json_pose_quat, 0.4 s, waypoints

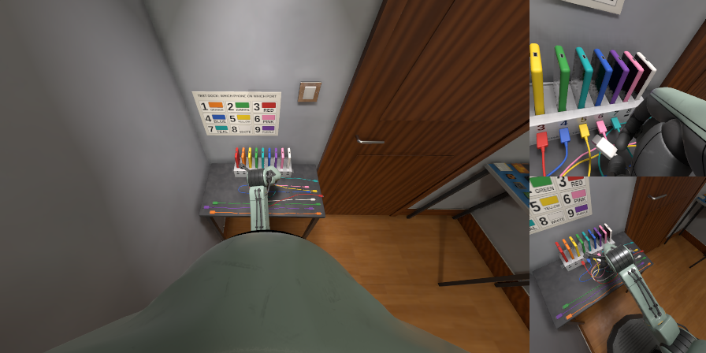R 608 12 881, 14 22 -97, 72 -69 -5, 2, tips 22 40 129, 24 69 131, 8 54 76, -13 52 68. Base. Camera 102 1 1644, 58 1 -82, 2 -100 0
{"arm": {"position": [0.608, 0.012, 0.881], "rotation": [0.073, -0.914, -0.384, -0.107], "gripper": 0.002, "thumb": [0.022, 0.040, 0.129], "index": [0.024, 0.069, 0.131], "middle": [0.008, 0.054, 0.076], "ring": [-0.013, 0.052, 0.068]}, "base": [0.000, 0.000, 0.000]}

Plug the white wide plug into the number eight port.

{"arm": {"position": [0.619, -0.051, 0.867], "rotation": [0.056, -0.962, -0.242, -0.114], "gripper": 0.000, "thumb": [0.023, 0.048, 0.126], "index": [0.026, 0.062, 0.128], "middle": [0.008, 0.053, 0.077], "ring": [-0.013, 0.052, 0.067]}}
